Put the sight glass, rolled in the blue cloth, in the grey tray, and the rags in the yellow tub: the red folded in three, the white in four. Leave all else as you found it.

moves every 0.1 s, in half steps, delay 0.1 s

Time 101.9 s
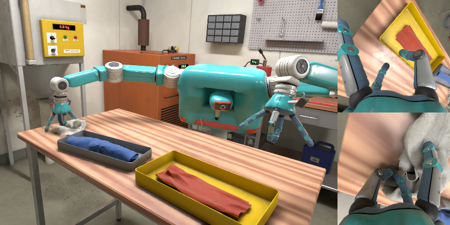C517 R371611540500600499570500428000t500495623i577500621m500507623r424500622e426545585 L577564416476592469443461428034t500524623i596500609m500476623r404500608e654531461

hold
hold
hold
R500492502
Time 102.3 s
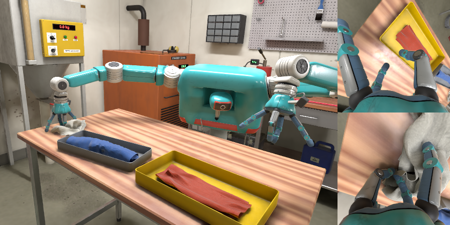C517 R371611540500600499570500428000t500495623i576500621m500507623r424500622e426545585 L577564416476592469443461428034t500524623i596500609m500476623r404500608e654531461

R501474504
R503454504
R509440504498504502500
R518428509497510505500
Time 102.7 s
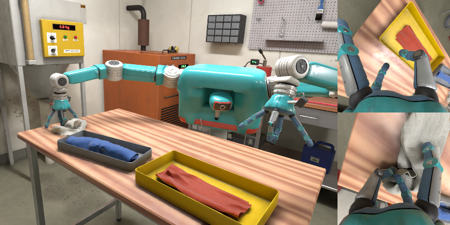C517 R371606540500600500570500428000t500495623i576500622m500506623r424500622e426543586 L577564416476592469443461428034t500524623i596500609m500476623r404500608e654531461

R527418513495516505500
R534414516495518505500
R536414515495520505500
R536414515495520505500 L502498502
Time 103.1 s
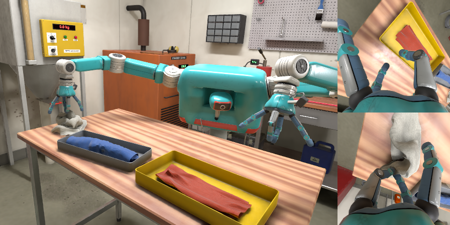C517 R377588542495600497561500420000t500495623i575500622m500506623r424500622e428534597 L577564416476592469443461428034t500524623i596500609m500476623r404500608e654531461

R536414515493520506500 L503498504
R544414514493522506500 L507498507
R551414510493526504500 L515498511
R558414505488528502500 L524498520
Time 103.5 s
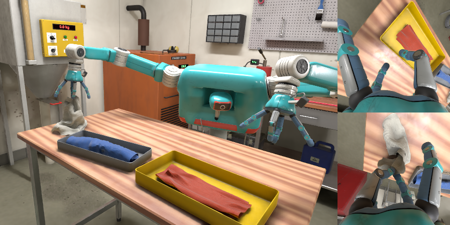C517 R385570545490599493547499412000t500496623i575500622m500506623r424500622e431526607 L578565417476592469443461428034t500524623i596500609m500476623r404500608e655531462

R567418501486532501500 L534500526
R579422496484534499500 L544500534
R588426490483538497500 L553500540
R595430487481540496500 L560500545
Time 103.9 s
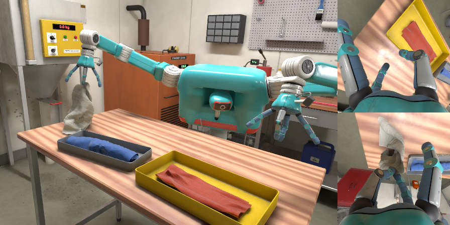C517 R401553544486598485524489404000t500496623i575500622m500506623r424500622e435521615 L586565423476592469443461428034t500524623i596500609m500476623r404500608e663531465

R597432484478540494500 L565502548
R598434482478540494500m500468472 L565500550
R598436482478540494500 L565500550
R598436482478542494500 L565502550
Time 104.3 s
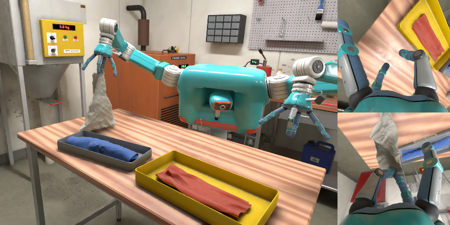C517 R422538539483595475495474404000t500496623i575500622m500506623r424500622e437519618 L600566433476592469443461428034t500524623i596500609m500476623r404500608e677529473

R598434482478542494500 L563502548
R600438480478540494500e485490448 L560500545
R602442477480538494500e488480433 L555500542
R603448475480536494500e491474418 L548500537
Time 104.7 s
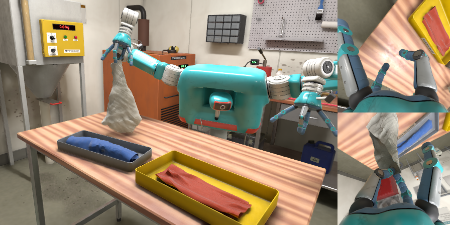C517 R443525535477591466466459415000t500496623i575500622m500506623r424500622e435518610 L613566443476592469443461428034t500524623i596500609m500476623r404500608e690526487

R606456470482536491500e500464410 L541500530
R607466466483532489500e514448420 L531500522
R611472463483530489500e531434432 L522500518
R610480461485526489500e541430441 L515498511
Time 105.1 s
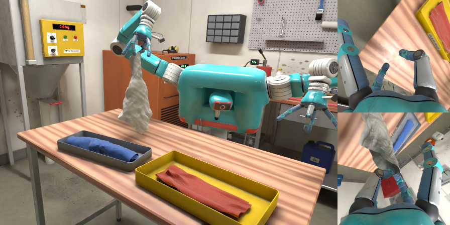C517 R466516527472588461445452432000t500496623i575500622m500506623r424500622e435510592 L621567449476592469443461428034t500524623i596500609m500476623r404500608e697523499

R610486461487524488500e548430443 L507498505
R610490457487522488500e555434440
R610492457487522486500e560442433
R610492457487520486500e565450430
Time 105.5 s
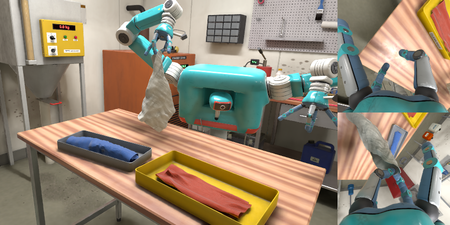C517 R489514518472586458430451447000t500496623i575500622m500506623r424500622e446494579 L622567449476592469443461428034t500524623i596500609m500476623r404500608e698522501

R610490457487520486500
R610490457487520488500 L500498502
R610492457487520488500
R612492457487522488500
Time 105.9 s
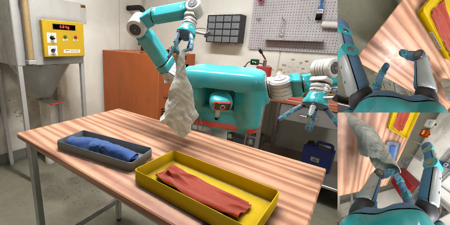C517 R513513508472584454419454463000t500496623i575500622m500506623r424500622e461484564 L622567450476592469443461428034t500524623i596500609m500476623r404500608e698522501

R610492457487522488500
R610492457487520486500e602476461
R610492457487520486500
R610492459487520488500
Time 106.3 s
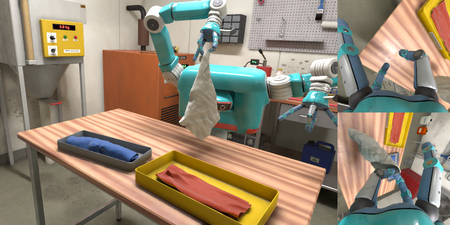C517 R537511498472583451411459481000t500496623i575500622m500506623r424500622e483478552 L622567449476592469443461428034t500524623i596500609m500476623r404500608e698522501

R610492459487520488500
R606492460487520488500
R598492462490518490500
R576494470490514492500
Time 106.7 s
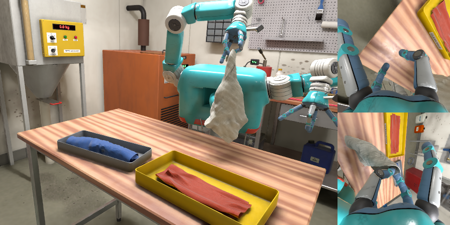C517 R558510490471581449406465497000t500496623i575500622m500505623r424500622e507478546 L622567449476592469443461428034t500524623i596500609m500476623r404500608e698522501

R553496479493510493500
R525496491
R508496498
hold
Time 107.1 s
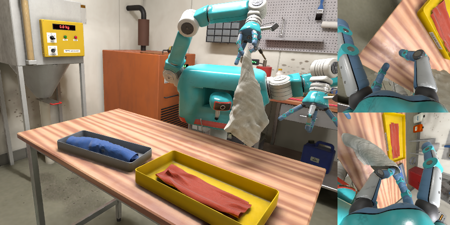C517 R570510485471580447405469506000t500496623i575500622m500505623r424500622e521481544 L622567450476592469443461428034t500524623i596500609m500476623r404500608e698522501

hold
hold
hold
hold
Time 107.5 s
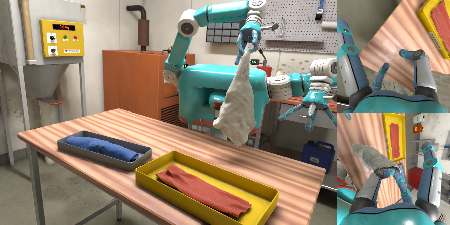C517 R570510485471580447405469506000t500496623i575500622m500505623r424500622e521481544 L622567450476592469443461428034t500524623i596500609m500476623r404500608e698522501

hold
hold
hold
hold
